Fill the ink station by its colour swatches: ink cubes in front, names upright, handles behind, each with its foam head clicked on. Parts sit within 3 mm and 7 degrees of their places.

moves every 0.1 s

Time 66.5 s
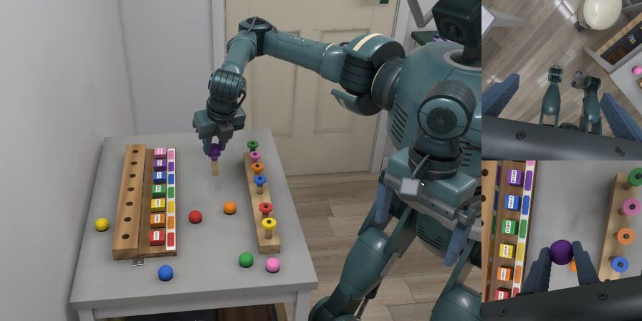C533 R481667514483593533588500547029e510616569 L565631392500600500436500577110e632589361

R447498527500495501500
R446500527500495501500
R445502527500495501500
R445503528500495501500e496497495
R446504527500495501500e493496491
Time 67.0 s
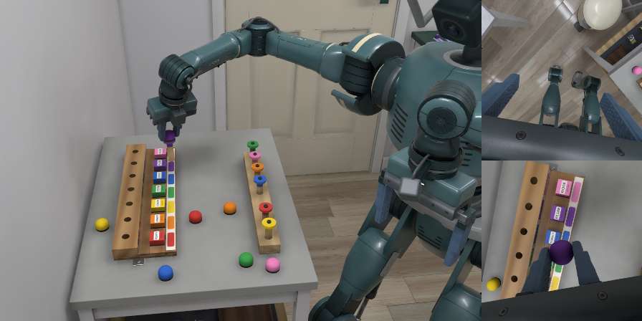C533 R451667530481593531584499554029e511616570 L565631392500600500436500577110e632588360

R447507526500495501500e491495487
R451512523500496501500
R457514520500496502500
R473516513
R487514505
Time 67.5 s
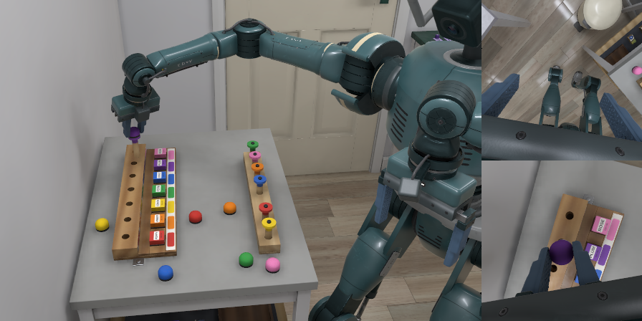C533 R429673542478593530580499560029e506615563 L565631392500600500436500577110e632588360

R496509500
R499503499
hold
hold
R498503498
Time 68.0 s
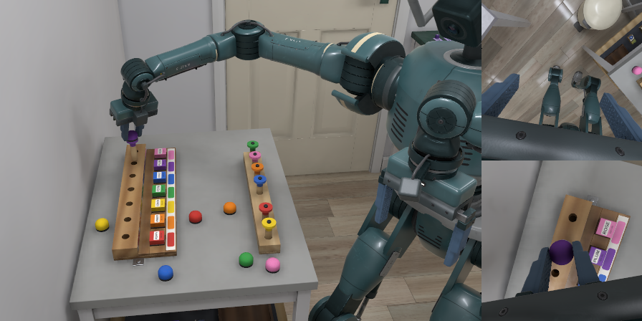C533 R427676543477593530580500560029e505616563 L565631392500600500436500577110e632588360

R497506498
R498510499
R499513500
R500514501
R500514501
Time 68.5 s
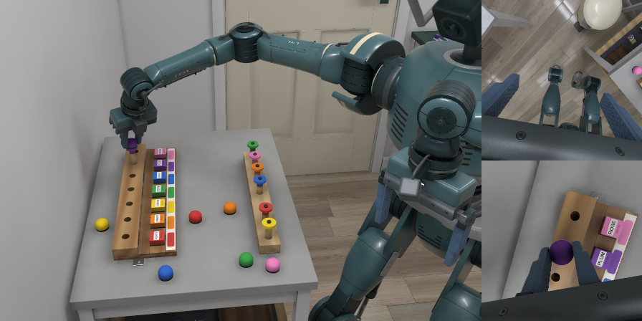C533 R427682542477593530580500560029e504617561 L565631392500600500436500577110e632588360

R500511501
R500508501
R500505501
hold
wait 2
R500501501500500500514
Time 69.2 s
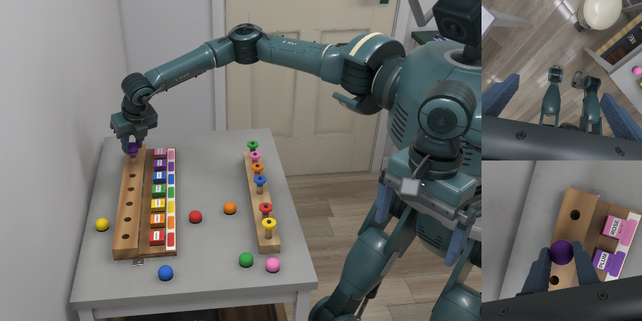C533 R427685542477593530580500560029e504618561 L565631392500600500436500577110e632588360

hold
hold
hold
R500499499
hold
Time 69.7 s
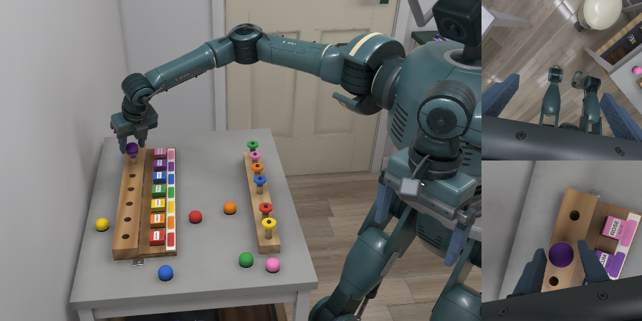C533 R427685543477593530580500560043e504618561 L565631392500600500436500577110e632588360

hold
hold
R500492500
R501484499500499500510
R507480493500499499500
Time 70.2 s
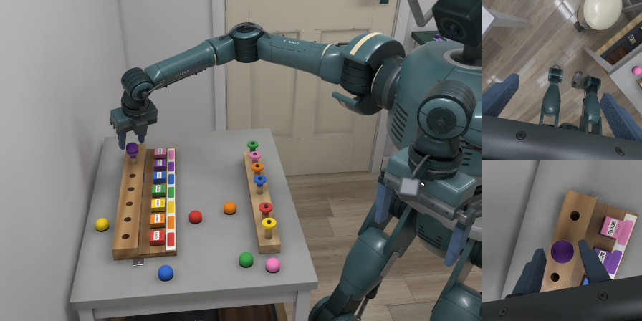C533 R427681542477593530579500561049e505617562 L565631392500600500436500577110e632588360

R514481485499498499500
R525486472498496499500
R536492461498494498500
R541497455498493498500
R542502453498493497500
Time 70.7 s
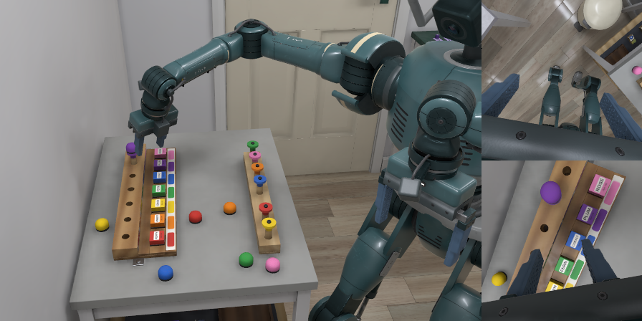C533 R442675525477594525574501567053e507616565 L565631392500600500436500577110e632588360

R542507454498493497500e496496494 Le501500500
R542511453498493497500
R541514454498493497500
R539520456498494497500
R533527462498495497500
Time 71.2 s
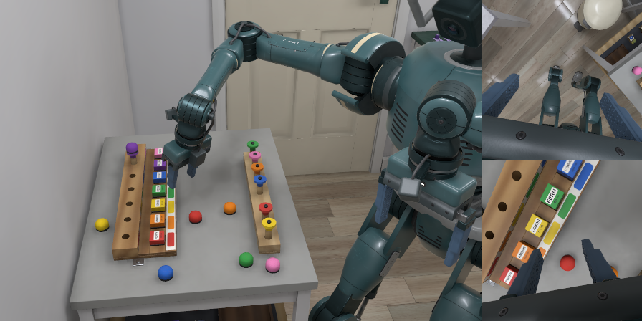C533 R466683498478596518564500577053e503616559 L565631392500600500436500577110e632588361

R527532469498495498500
R516528482499497499500
R506520493
R501511498
R500504500
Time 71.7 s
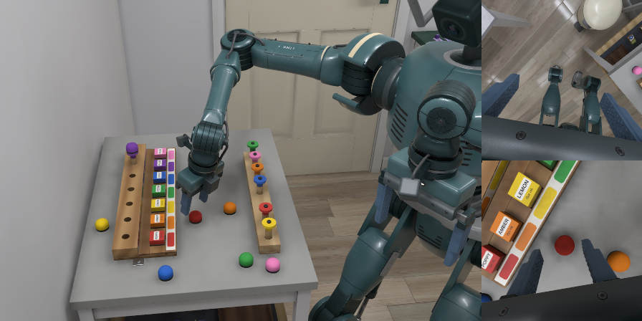C533 R472695491479597516561500579053e500618553 L565631392500600500436500577110e632588361

hold
hold
R501503501
R501508502
R500516502
R500521501500500500490
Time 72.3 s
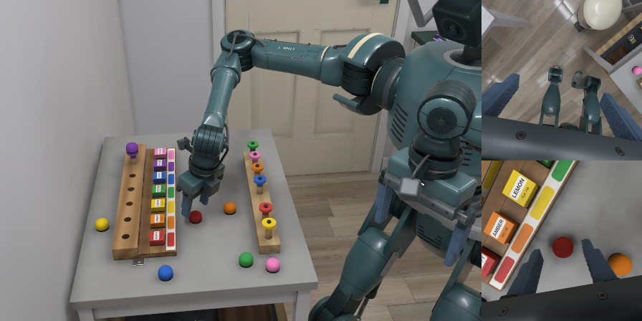C533 R473697492479597516561500579053e500620552 L565631392500600500436500577110e632588361

R500517500
R500511500
R500505500
R500502500
hold
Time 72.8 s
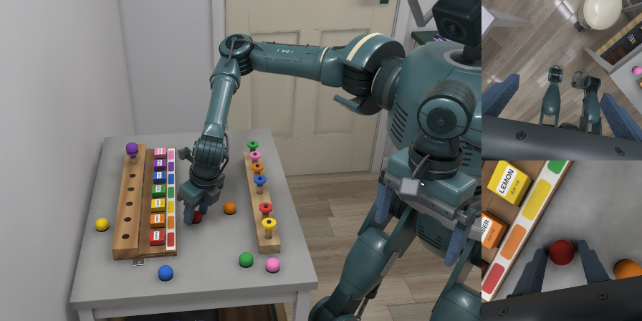C533 R473704492479597516561500579043e499621551 L565631392500600500436500577110e633588361

R500500500500500500477
hold
hold
hold
hold
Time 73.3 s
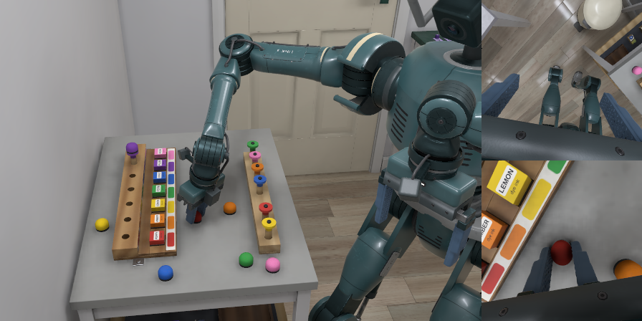C533 R473704492479597516561500579026e499621551 L565631392500600500436500577110e633588361

hold
hold
hold
R500491500e500494501
R502481500
R512469498500502500500
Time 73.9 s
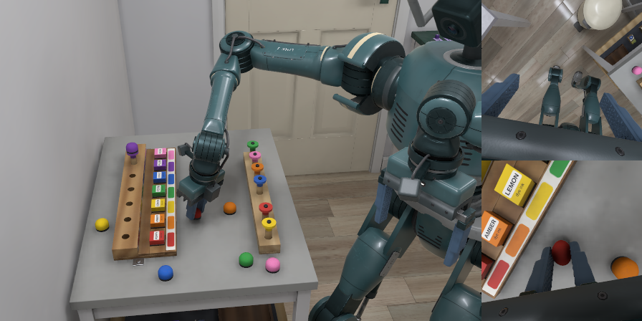C533 R473701492479597516561500579023e499619552 L565631392500600500436500577110e632588361

R524460496500504500500
R537459493501506500500
R548466491501509499500
R555475489501510499500
R559482489501510499500e492491480
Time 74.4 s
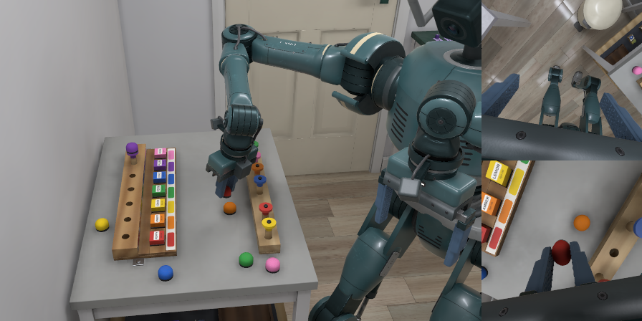C533 R491681488481597518570501572023e499615552 L565631392500600500436500577110e632588361

R555491490500510500500
R547499492500509500500
R530506495501505499500
R514510497500502499500
R505508498500501499500
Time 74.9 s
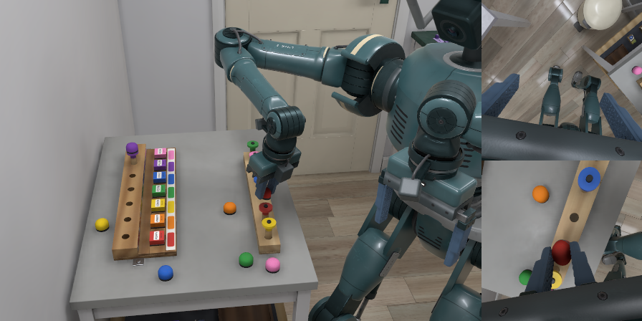C533 R515680484484597520579500561024e495614541 L565631392500600500436500577110e632589361

hold
hold
R500500500
hold
R500502498
R500504497
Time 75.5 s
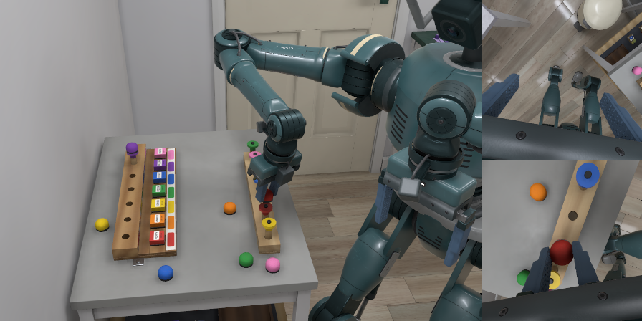C533 R515681483484597521579500561029e495614540 L565631392500600500436500577110e632589361

R500507497
R500510499
R500509500
R500507500
hold
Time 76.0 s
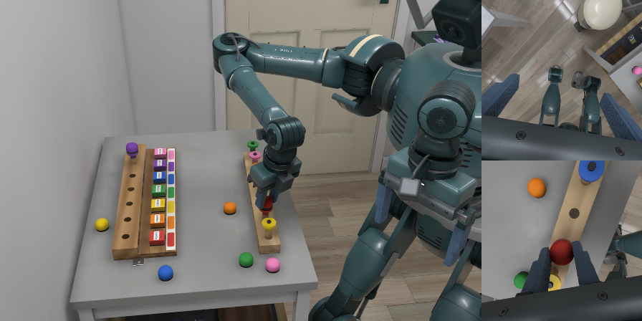C533 R515685483484597521579500561029e495616539 L565631392500600500436500577110e632589361

R500501500
hold
hold
R500503500
R500505500
R500506500
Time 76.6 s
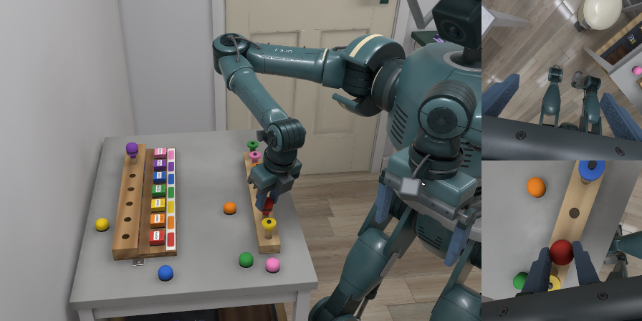C533 R515686483484597521579500561029e495616539 L565631392500600500436500577110e632589361

R499507500
hold
hold
R500501501
R500496501
R500490500
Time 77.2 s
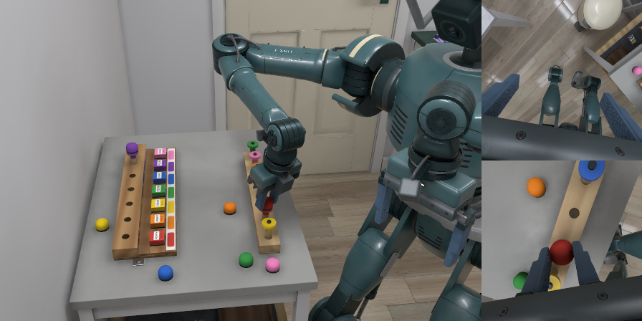C533 R515685483484597521579500561029e495616539 L565632392500600500436500577110e632589361

R500486500
R500491500
hold
hold
R500493500
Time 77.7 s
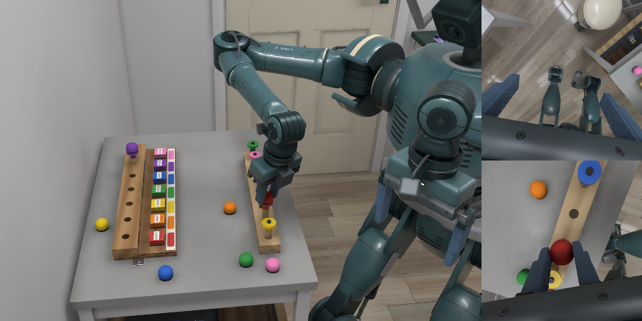C533 R515682483484597521579500561029e495615540 L565631392500600500436500577110e632589361

R498485500
R489479498500498500500
R477477496500496500500e503488507
R462479493500493500500e503489509
R451484490499490500500
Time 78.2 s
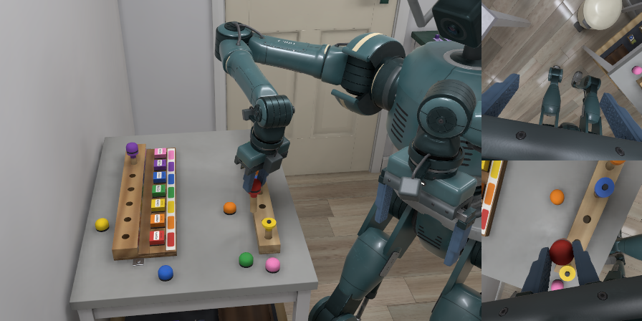C533 R505671481483597520575500566029e496610543 L565631392500600500436500577110e632588361

R445489489499489500500
R444492489500489500500
R443495489500489501500
R443497489499489501500
R442499489499489501500e497496488
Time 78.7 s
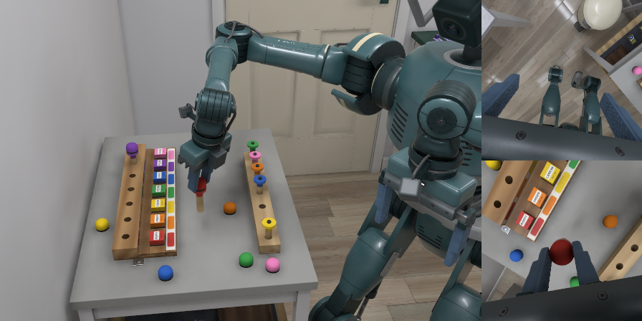C533 R474667475480597516560500580029e496610541 L565631392500600500436500577110e633588361

R443501489500489501500
R443503488500489501500
R444507489499489501500
R449510490499490501500
R457514491500491501500
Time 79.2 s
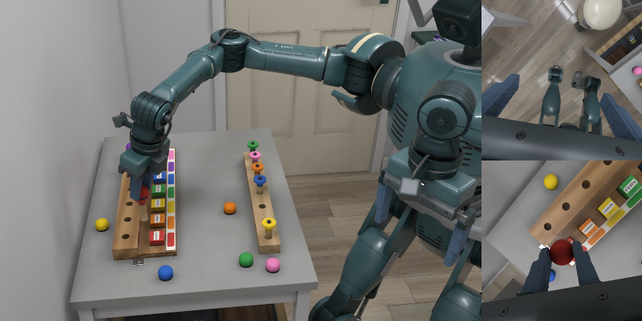C533 R443670470478597511544500590029e493611529 L565631392500600500436500577110e633588361

R473516494500494501500
R488514497
R497509499
R500503499
hold
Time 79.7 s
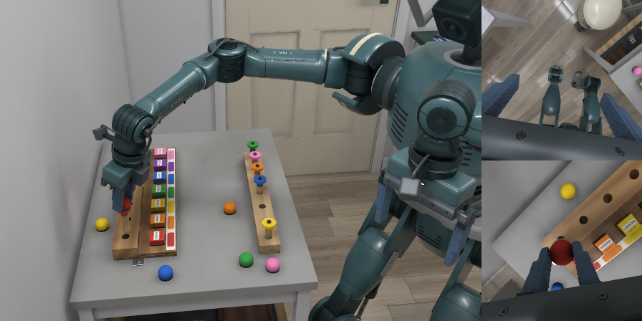C533 R436675468476597510539500592029e492613524 L565631392500600500436500577110e633588361

hold
hold
R499503498
R497506497
R497510498
R498514500
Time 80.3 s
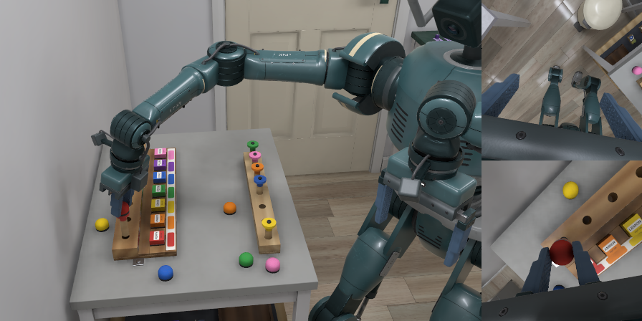C533 R435679467477597510539500592029e492615522 L565631392500600500436500577110e632588361

R499516500
R500516500
R499513500
R499509500
R500505500
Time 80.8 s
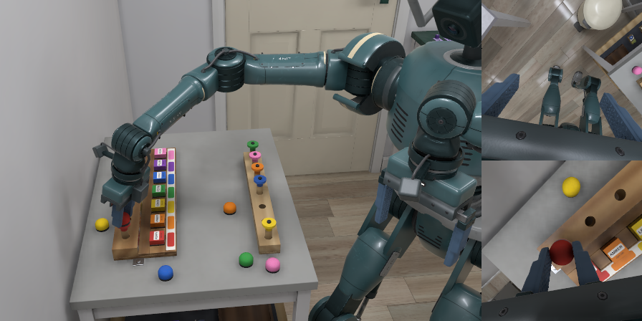C533 R435686468477597510539500592029e492618521 L565631392500600500436500577110e632588361

hold
hold
R500501500500500500513
hold
R499500500
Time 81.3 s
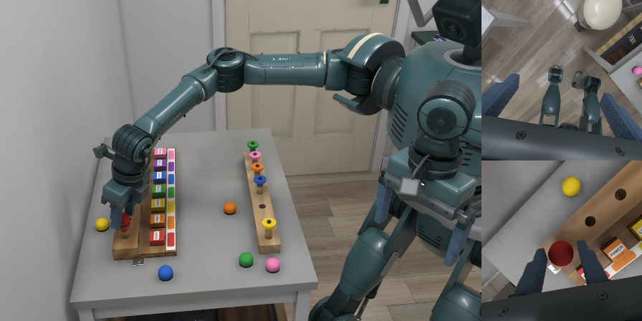C533 R435686468477597510539500592042e492618521 L565631392500600500436500577110e632588361

hold
hold
hold
R500492500500500500510
R500483501
R494479506499497500500
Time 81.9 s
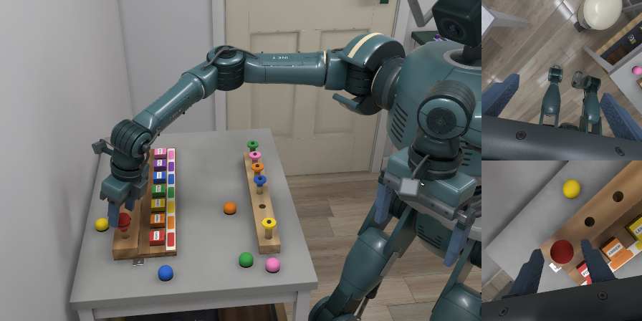C533 R435682468476597510539500592052e492617522 L565631392500600500436500577110e632588361

R487483513499494500500
R474496524500490501500
R465513532500486501500
R466529532500486500500
R472537526500489500500
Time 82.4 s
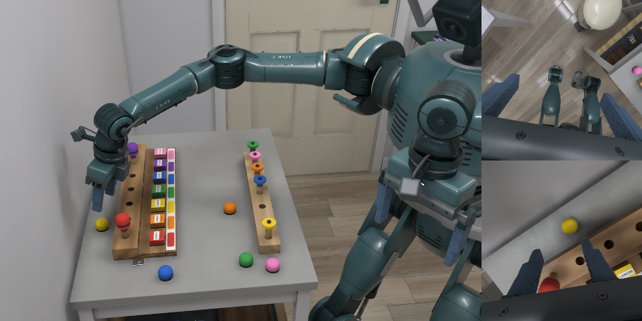C533 R421684481475597505520500598052e492619525 L565631392500600500436500577110e632588361

R484532514500494501500
R494522504500497501500
R499512500
hold
hold
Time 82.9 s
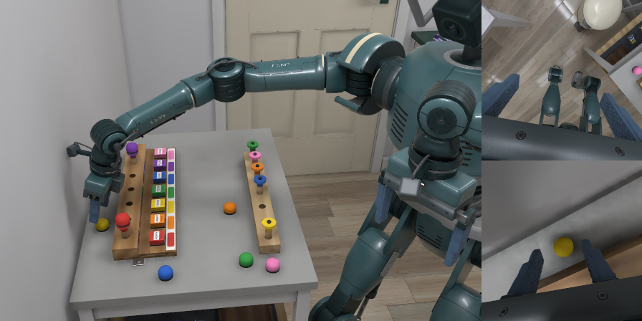C533 R417695485475597503513500599052e492625523 L565631392500600500436500577110e633588361

hold
R501504500
R501509500
R501516500
R501520500500501500491
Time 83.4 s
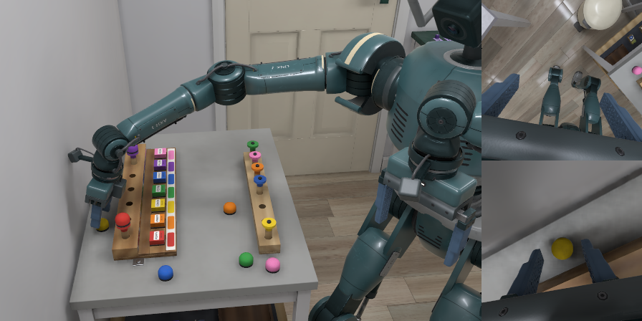C533 R417700485474597504513500599052e493627522 L565631392500600500436500577110e632588361

R500518500
R500512499
hold
R500501500
R500500500500500500477
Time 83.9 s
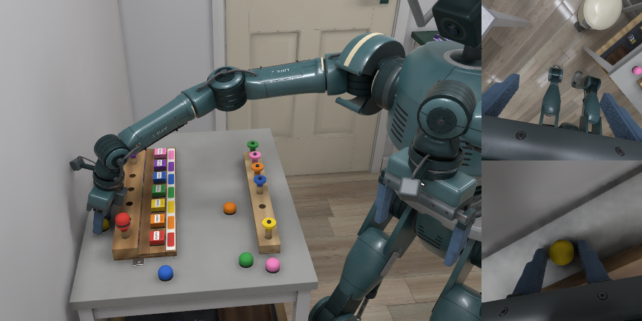C533 R417704485474597504514500599039e493630520 L565631392500600500436500577110e632588361

hold
R500500500
hold
hold
hold
hold
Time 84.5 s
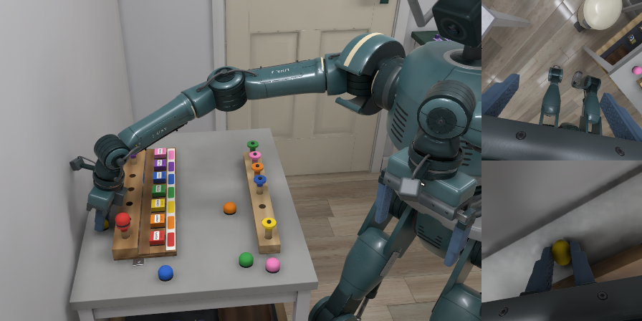C533 R417704485474597504514500599023e493630520 L565631392500600500436500577110e632588361

R500491500
R502481500
R511467499500501500500
R523457497500503500500e500470530
R537456495500505500500e503472535
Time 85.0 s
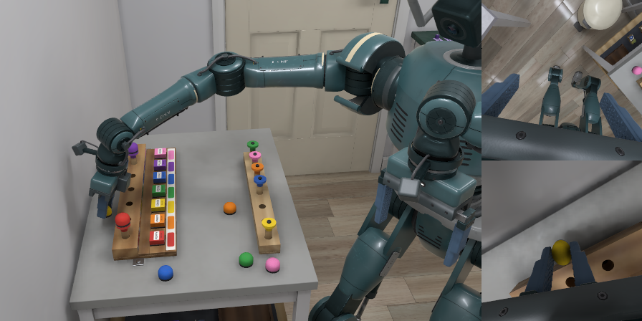C533 R420693484474597504515500599023e493621529 L565631392500600500436500577110e632588360

R549462494500507499500e506479534
R556471493500509499500
R560477492501509499500
R563483491501509499500
R564487490500510499500
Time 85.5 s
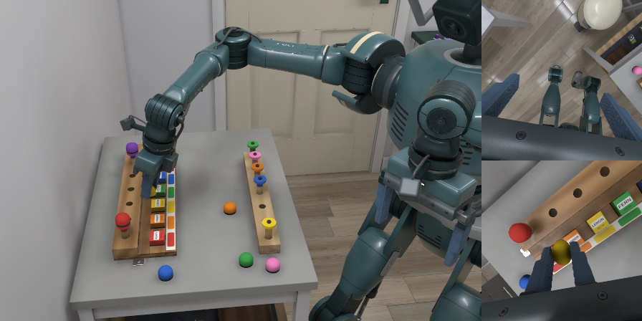C533 R452675479475596508531500595023e496613544 L565631392500600500436500577110e633588360

R563492491500510499500
R563495491501510499500
R564497490501510499500e498494493
R566500489501510499500
R565504490501510499500
